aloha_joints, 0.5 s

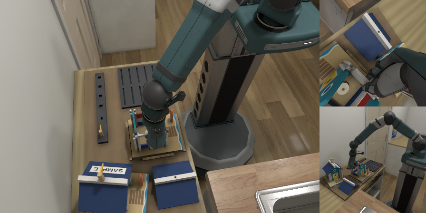R joints 58 51 85 36 -61, 341 -493 1015, -54 -14 -83, 84 -2 -54, 3, tips 15 37 125, 21 55 125, 4 55 125. Torso joints 807. Base. Camera 716 -543 1741, -54 11 -83, 19 98 1
[1.013, 0.882, 1.481, 0.629, -1.073, 0.03, 0.015, 0.037, 0.125, 0.021, 0.055, 0.125, 0.004, 0.055, 0.125, 0.807, 0.000, 0.000, 0.000]

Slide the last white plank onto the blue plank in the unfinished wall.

[1.022, 0.879, 1.494, 0.617, -1.075, 0.00, 0.015, 0.040, 0.124, 0.021, 0.053, 0.125, 0.004, 0.054, 0.126, 0.807, 0.000, 0.000, 0.000]
